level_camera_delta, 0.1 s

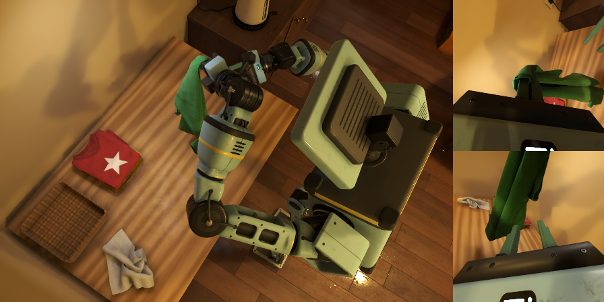R 109 1057 691, -91 17 -38, -40 -57 72, 38. L 17 845 593, -47 49 73, 44 85 -29, 3. Base. Camera 1412, 9 92 37, 100 -10 0

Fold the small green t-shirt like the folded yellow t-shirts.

R492496497491500498500 L500500500500500500497
